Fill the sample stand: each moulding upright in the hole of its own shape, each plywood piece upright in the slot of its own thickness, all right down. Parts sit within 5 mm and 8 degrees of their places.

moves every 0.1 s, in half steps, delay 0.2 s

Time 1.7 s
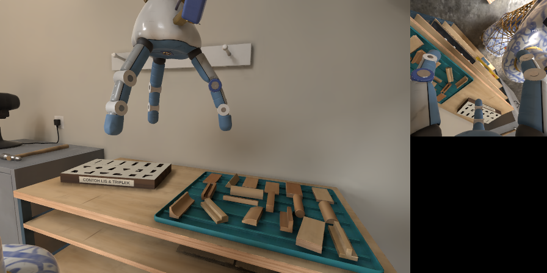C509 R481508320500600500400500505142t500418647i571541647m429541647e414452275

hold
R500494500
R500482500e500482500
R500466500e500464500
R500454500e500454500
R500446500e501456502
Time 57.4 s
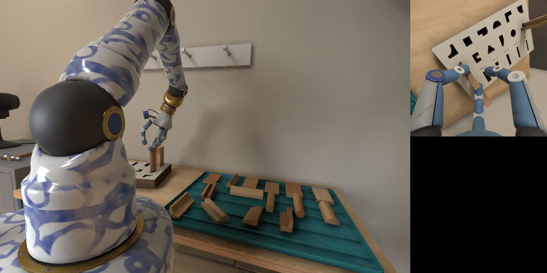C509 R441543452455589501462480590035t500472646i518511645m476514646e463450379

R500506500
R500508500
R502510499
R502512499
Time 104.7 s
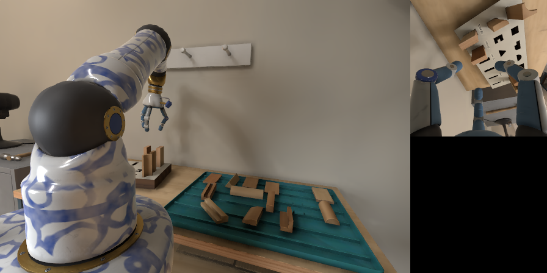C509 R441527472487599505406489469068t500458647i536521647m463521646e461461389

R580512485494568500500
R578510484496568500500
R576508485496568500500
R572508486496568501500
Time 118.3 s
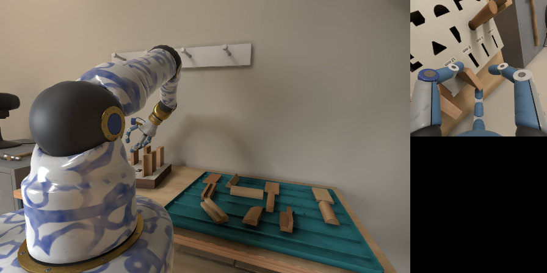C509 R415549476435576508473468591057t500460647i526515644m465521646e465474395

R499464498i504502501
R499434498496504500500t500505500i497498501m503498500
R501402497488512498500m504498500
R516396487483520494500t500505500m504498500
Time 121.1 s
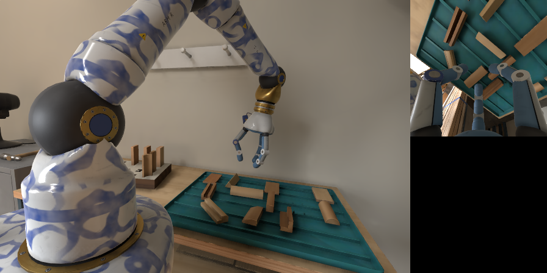C509 R535543401483599502596517476045t500469646i526515647m473515647e485443360

R607518434493544488500
R609516433496540489500
R609518433497538488500
R598530439498532490500
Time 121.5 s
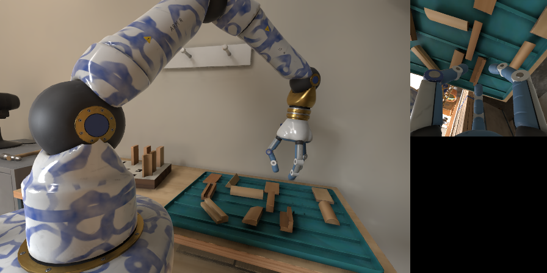C509 R558547386492600500583507444045t500469646i526515647m473515647e494448360

R576558452499526492500
R550578469500518494500
R523572487
R506552498499502498500
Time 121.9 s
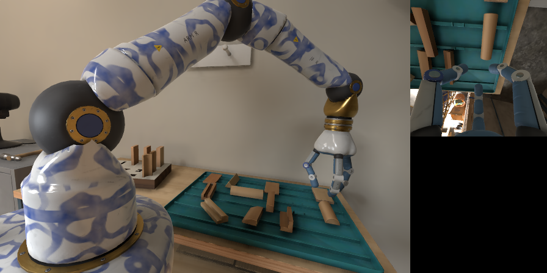C509 R580557372499600500565501424045t500469646i526515647m473515647e509461360

R499526503
hold
R498500501
hold
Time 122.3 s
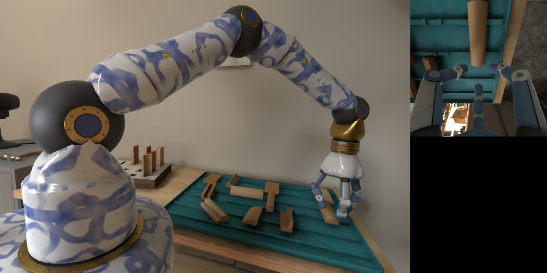C509 R581566371499600499563500423045t500469646i526515647m473515647e511464361

R498504501
R498516501499500498500
R498528501
R499538503
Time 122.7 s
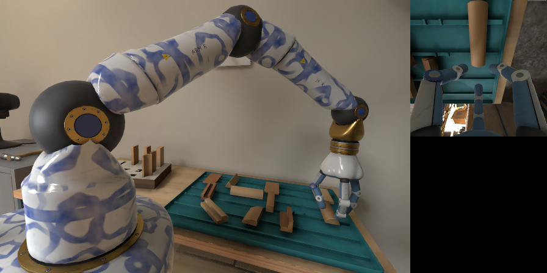C509 R581566371500600499564500423045t500469646i526515647m473515647e511464361

R498538501
R500530500
R500520500
R500510500
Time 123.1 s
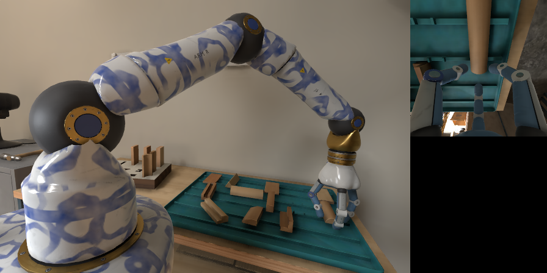C509 R581573372500600499563499423045t500469646i526515647m473515647e512468362

hold
hold
Rt500501500i498499500m502499500
Rt500504500i495497500m505497500
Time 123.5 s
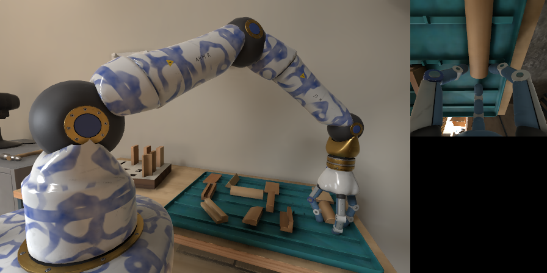C509 R581576372500600499564499423045t500469646i526515647m474515647e513469362

R501500502
Rt500504500
Rt500501500i498499499m502499499
Rt500502499i497498498m502499498
Rt500503499i496496498m503498498
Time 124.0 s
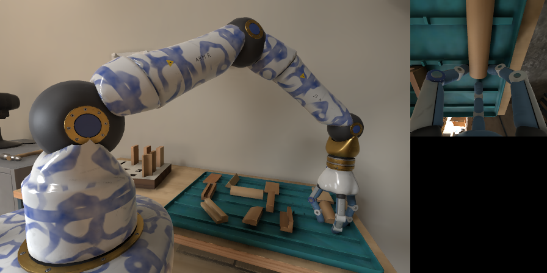C509 R581576372501600499564499423037t500472647i523514647m478513647e513469362

Rm503498499
Rm502499500
R501500502
hold
hold
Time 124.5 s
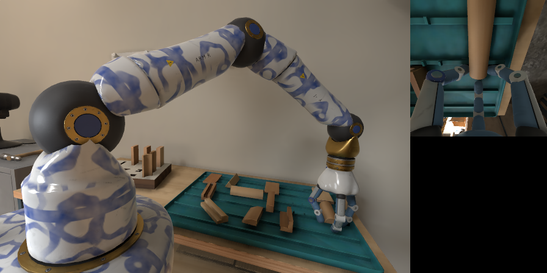C509 R581576372500600499564499423034t500473646i522514646m481511645e513469362

hold
R499482498
R500464500i498496499
R502450506
R505444513
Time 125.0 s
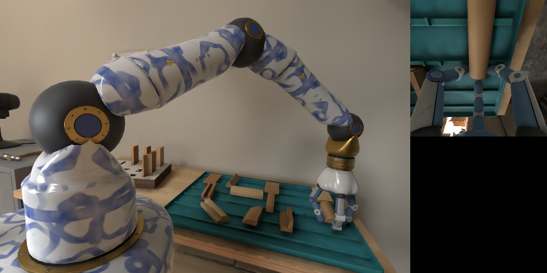C509 R581575372500600499564499423033t500473646i522514646m482511645e513469362

R510446524
R512450536
R515458543
R518460545
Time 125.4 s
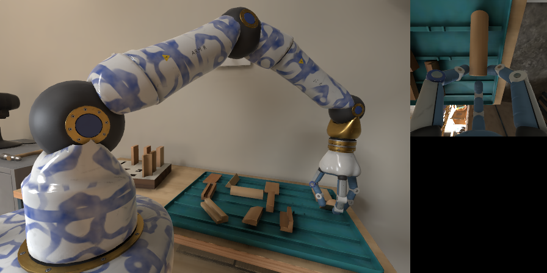C509 R582564375501600499564499423033t500473646i522513646m482511645e510465362

R516456539
R512448530
R505450517
R503460507
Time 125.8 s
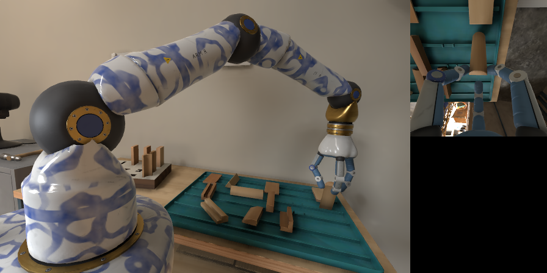C509 R586555384500600499563499423033t500473646i522513646m482511645e510467364

R501476502
hold
hold
hold
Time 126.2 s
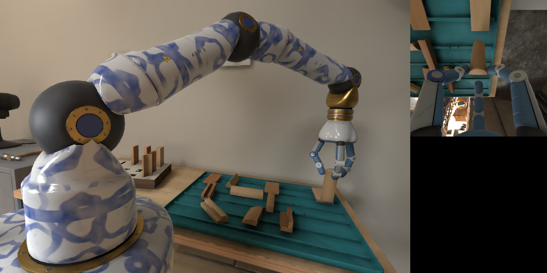C509 R586546386501600499563499423033t500473646i522513646m482511645e510466363

R491488510t500504499i497496499m501499500
R477476522500498500500
R452470543500488500500
R429468561502476499500
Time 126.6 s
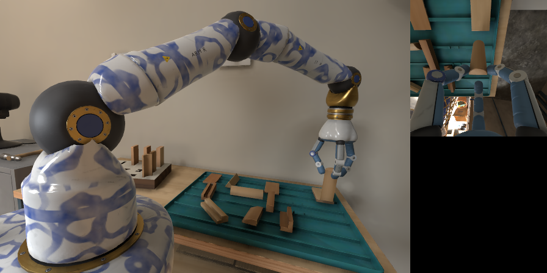C509 R585545388501600499564499423033t500473646i522513646m482510645e508464364

R413470574502466499500
R406472576503460501500
R401476576504454500500
R400478574504448499500
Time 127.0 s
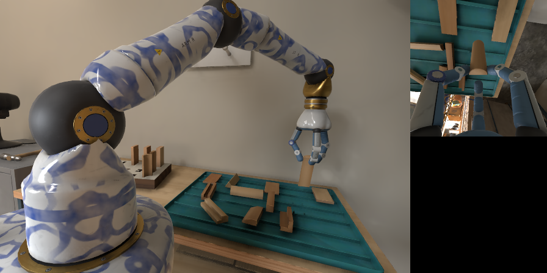C509 R572539399501600500575499434032t500473646i522513646m482510645e499457366

R397478571504444499500
R397480567506442498500
R396480563506438498500
R393478560506434498500i496495498m501500499
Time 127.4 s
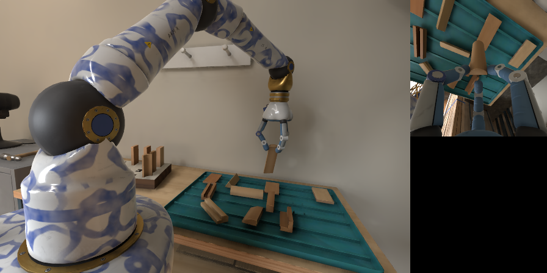C509 R551534415502600503594499465032t500473646i522513646m483510645e486449367

R393480556505432496500t500504498i495495498
R395480550507434495500
R397480545506434493500
R399480543506434493500
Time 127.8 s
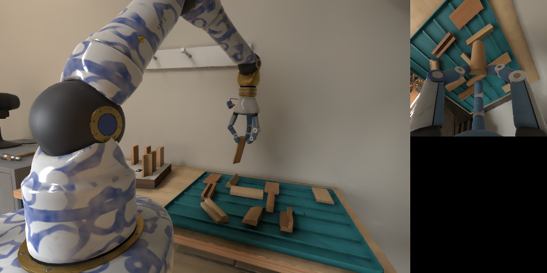C509 R526530429502600509598496519031t500474646i522513646m483510644e474441364

R399482538503432492500
R400482536505432491500
R399482532505434491500
R397482528504434490500
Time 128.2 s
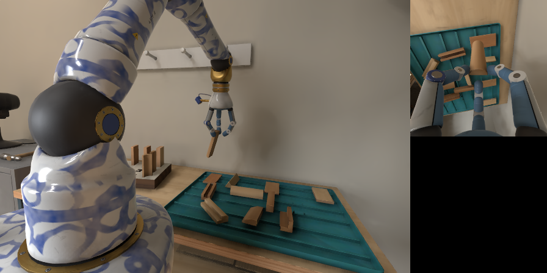C509 R507526437503599513581490558031t500474646i521513646m484510644e468437362

R395482527504434488500
R393480523504434488500
R392480520504434490500
R391480518506434487500
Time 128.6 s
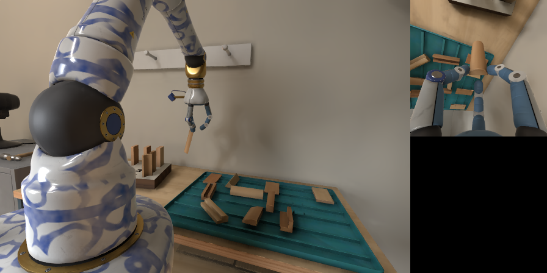C509 R482522445504598518536482591031t500474646i521513646m484510644e460434358

R385482514505434485500i497494498
R380482511505436485500
R378480508503438486500
R377478504503440486500
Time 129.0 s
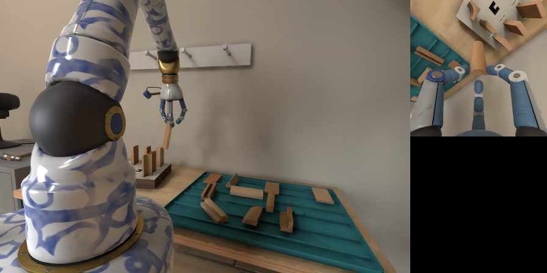C509 R458518448504597523487478597031t500474646i522513646m484510644e454433356

R375482500503444486500
R374486497503448486500
R377500493503452486500i497496499
R378516491504458488500t500503500m499500501
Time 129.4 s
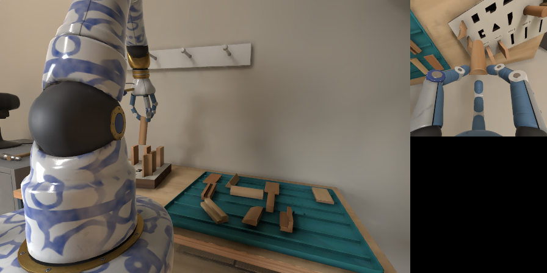C509 R431514449504596527445480581031t500473646i522512646m484510644e448433356

R388542489503464490500
R403566489503470492500
R429590490502482495500t500504499
R454600493
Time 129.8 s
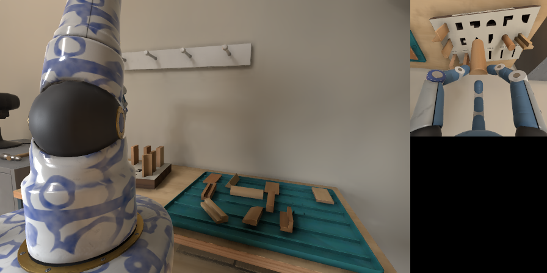C509 R406520447504595530422484561032t500473647i522513647m483510645e440436361

R477586496
R491560499
R499530498i496495498m501500499
Ri497496499
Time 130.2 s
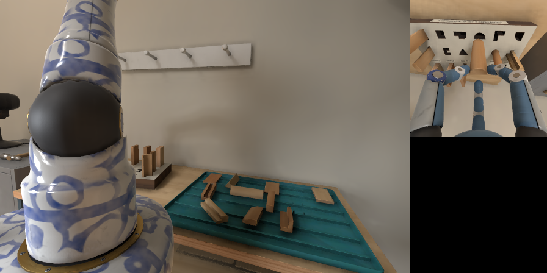C509 R397539446504595531419486556032t500473647i522513647m483510645e434441367

R502500499m500501500
Rm499500501
hold
R502500499498502501500
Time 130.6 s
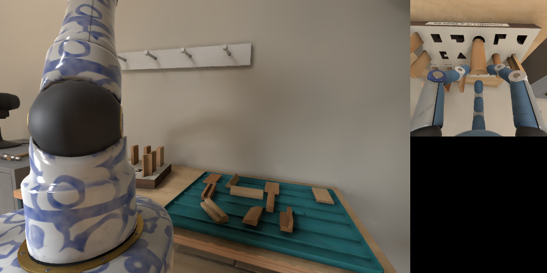C509 R397541446504595531419485556032t500473647i522513647m483510644e434442368

R501504497496502501500
R499506498
R499508498
R500508500
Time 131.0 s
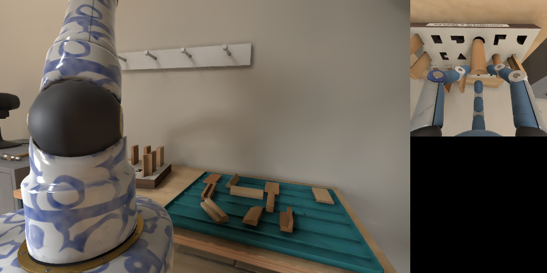C509 R398542446504596529419485557032t500473647i523513647m482510645e434442368

R500506500
R500506500
R500506500
R500508500
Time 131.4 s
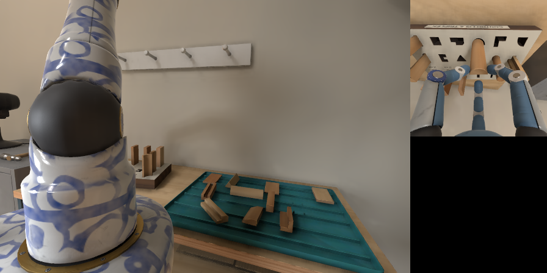C509 R397543446504596529419486557032t500473647i523513647m482510645e434442369

R500510500
R502510499
R502510499500502500500
R502510499
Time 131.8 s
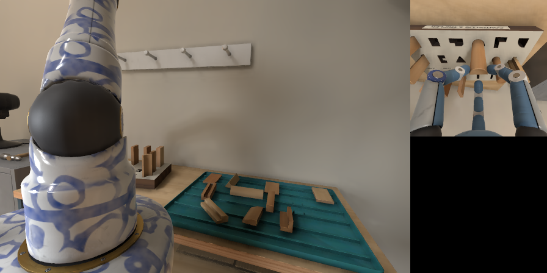C509 R397545446504596529419485557032t500473647i522513647m482510645e434443369

R500512500
R500512500
R500510500
R500510500
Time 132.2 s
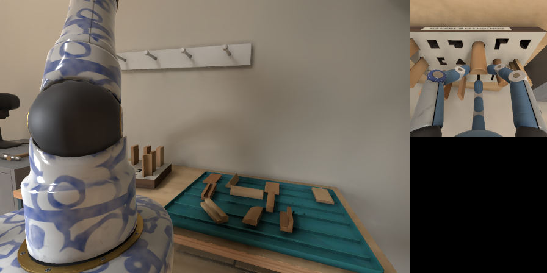C509 R397547446504596529420485558032t500473647i522513647m482510645e433444370

R500508500
R500506500
R500500500
R500498500
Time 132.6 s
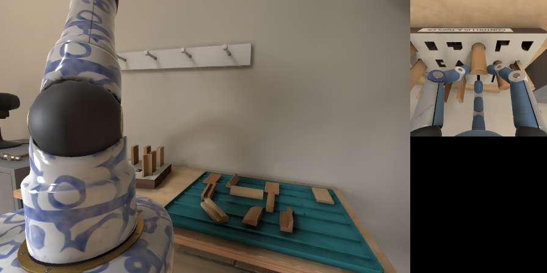C509 R397550446504596529420485558032t500474646i522513647m482510645e432445371

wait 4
Rt500502500i497497499
Rt500501500i499499500
Rt500499500i501500500m499500500
Rt500499500i501501500m498501500
Rt500498500i502501500
Rt500497500i503501500m497502500
Rt500497500i503501500m497502500
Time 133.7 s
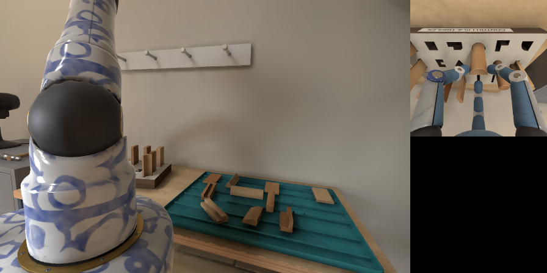C509 R397549446504596529420485558035t500472647i523514647m481510645e432445371

Rm495503500
Rt500500499m495503501
Rt500501500i500500499
R500494500
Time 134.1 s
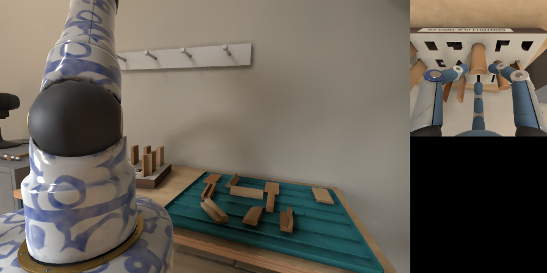C509 R397549446504596529420485558042t500469647i526515647m477513646e432445371

R499470498498502501500
R503442497496508501500t500497500i503502500m496502500
R516412491491526506500
R535402484485544506500m497502500
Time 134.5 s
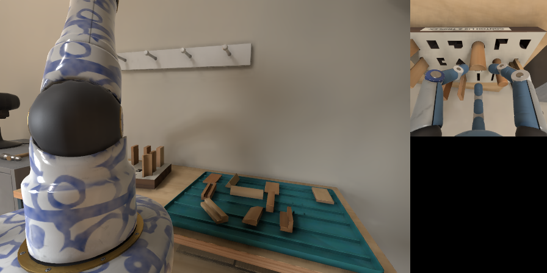C509 R397545446504596529421486559043t500470647i526515647m475514646e433444370

R565434468481556506500
R590476455480564504500
R597508452479568502500
R593524452480568499500
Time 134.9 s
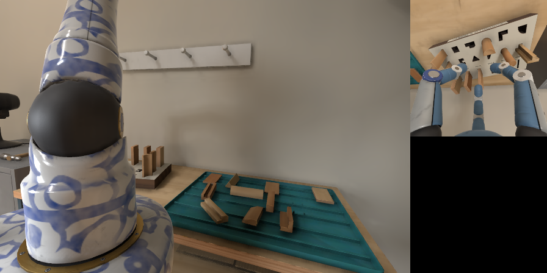C509 R410530439508599515450491586050t500467647i529517647m471516646e439437363

R586530457481568495500
R582528458481568490500
R581528459482568488500
R579528460483568485500
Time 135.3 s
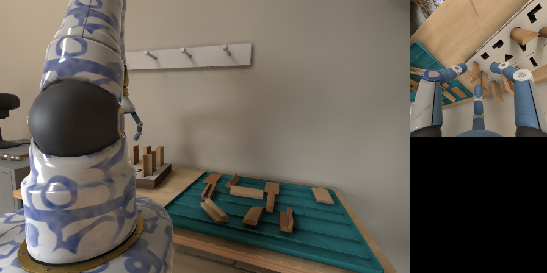C509 R429535429513599496498504600050t500467647i529517647m471516646e442437362

R578526463484566483500
R578526463486566480500
R578528463486564475500
R577528461487562473500
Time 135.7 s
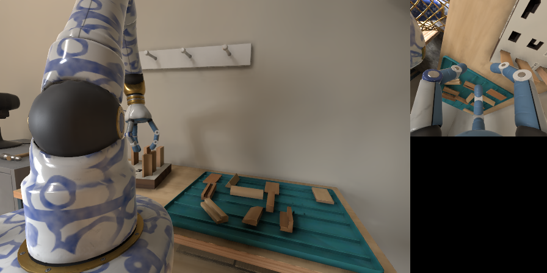C509 R443540421517596479541512590050t500467647i529517647m471516646e444438365

R577528461488562470500
R581528459489560468500
R584530458490558463500
R590532455491558461500
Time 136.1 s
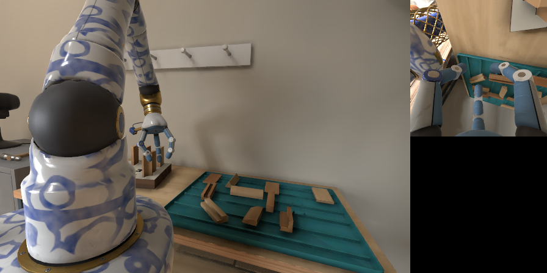C509 R460546412522590461579507560050t500467647i529517647m471516646e444441370

R595534453492556458500
R600536449492552458500
R604538448493544462500
R597540451496536467500
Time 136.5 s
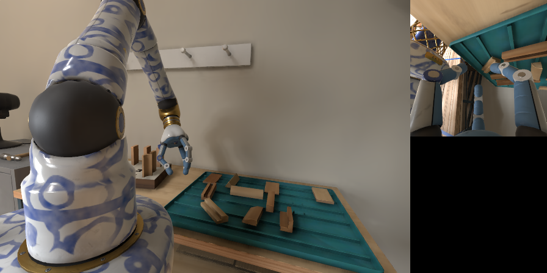C509 R480553402526579445596484522050t500467647i529517647m471516646e446448377

R572536460498520479500
R546530475499506492500
R522516489
hold
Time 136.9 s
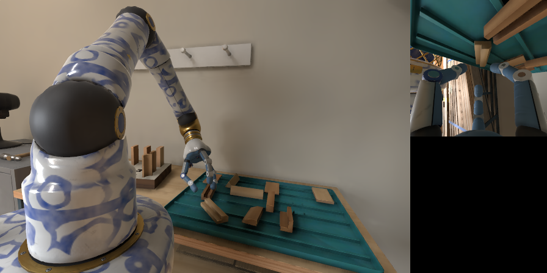C509 R499561392528572436594465502050t500467647i529517647m471516646e450456386

hold
hold
R500500500
R500502500
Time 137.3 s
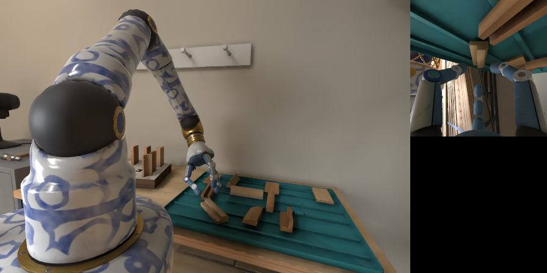C509 R500562391528572436594465502050t500467647i529517647m471516646e451457386

R500512500502500499500
R500524500
R500534500
R500538500
R500532500
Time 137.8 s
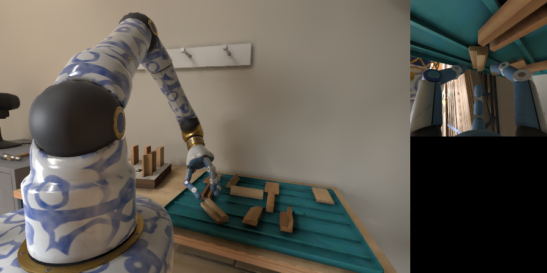C509 R500565391529572437594465502050t500467647i529517647m471516646e450458387

R500524500t500504500i497498500m503499500
R500514500t500505500i495497500m504498500
Rt500505500
Rt500505500i495497500m504498500
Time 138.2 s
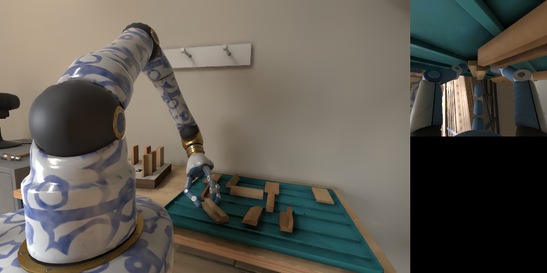C509 R500572392529572437594465502045t500470647i527515647m473516646e451463391

R500500500i496498500m504498500
Rt500502499i497498499m502499499
Rt500502499i496497498m502499499
Rt500504499i495496498m503498499
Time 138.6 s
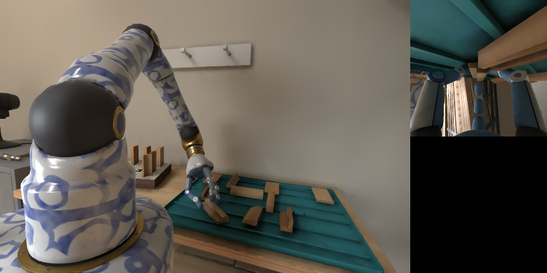C509 R500572392529572437594465502038t500473647i524514647m477514646e451463391

Rt500505499
R502496499
R502484499
R501470497
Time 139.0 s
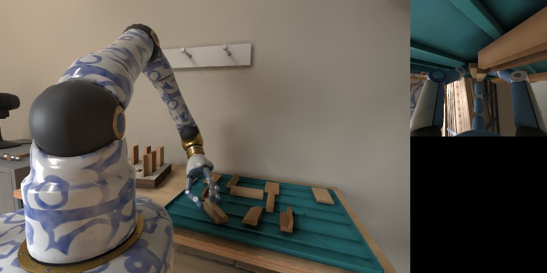C509 R500572392529572437594465502034t500474647i522515647m480512645e451463390

R500456496503500501500
R503450490506500504500
R507450480508500503500i497495499
R512452471510502503500
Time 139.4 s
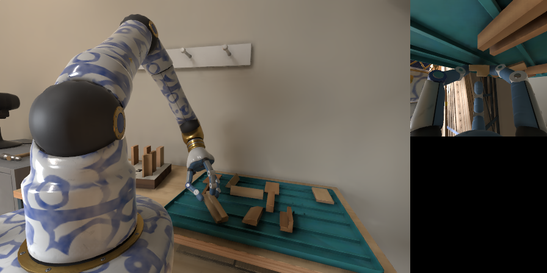C509 R500565391528573438594466502034t500474647i522515647m480511645e451459388

R515456468508502503500
R515456468506500504500
R513452473505500502500
R509450484
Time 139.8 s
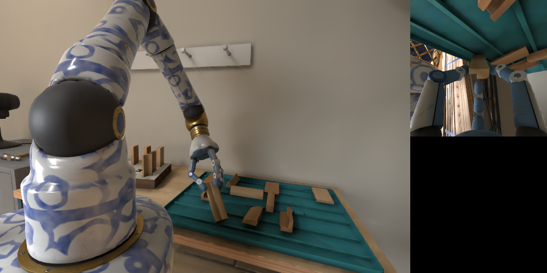C509 R502555385526578443595468499034t500474647i523514647m480511645e452448378

R503456492501500502500
R502466499
R500480500
hold
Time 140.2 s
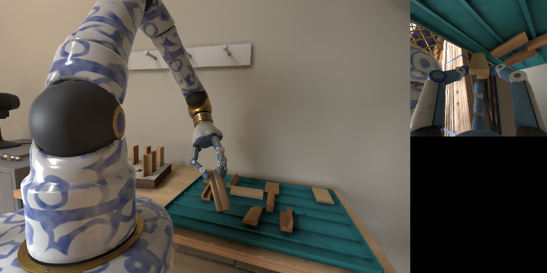C509 R504545382524580445595470498034t500474647i523514647m480511645e453440368

hold
R498498501
R490490506t500506498i493492496m504498499
R474480517501498502500t500507498i492491496m505497498
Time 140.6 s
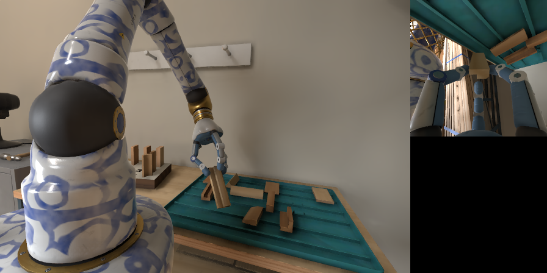C509 R504544382524580445595470498034t500474647i523514647m480511645e453439368

R446474537499482513500i491491496
R422476553498466527500t500508498
R413482558497454536500t500508497
R416486555499448539500
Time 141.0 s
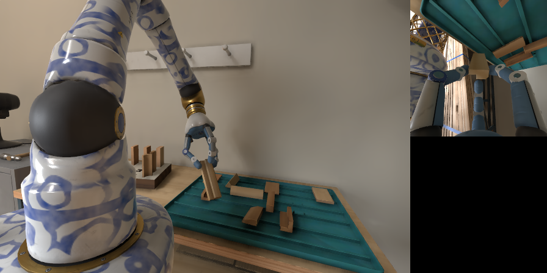C509 R496540388524581447597476507030t500474647i522514647m484509644e451438366

R423490550499446539500
R428494546499444539500
R432494545500442539500i493490496
R435494543502442538500
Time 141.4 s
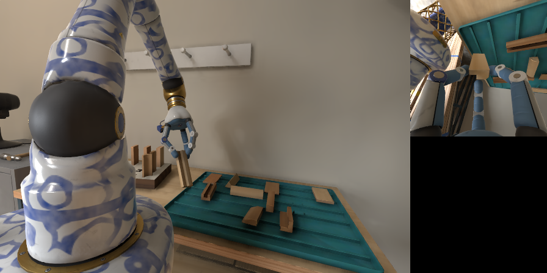C509 R478538399520586454590502543030t500475647i522514647m485509643e449437364

R439494542503442535500
R439496542503440533500
R438496540504440533500
R440496539504440531500
